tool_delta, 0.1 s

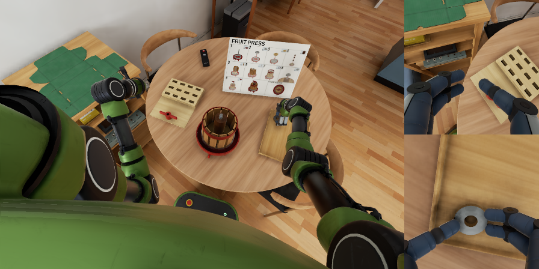R 437 879 513, 0 100 0, -3 0 -100, 31, tips 0 -24 128, 12 24 131, -12 25 131. L -289 619 499, -27 82 50, 88 0 47, 20, tips 0 19 146, 12 -19 147, -12 -18 147. Base. Camera 1619, 0 91 43, 100 0 0

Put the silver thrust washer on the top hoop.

R500500498500500500485t500507497i500493498m500493498 L500500500500500500501t500500500i500500500m500500500 B500500500
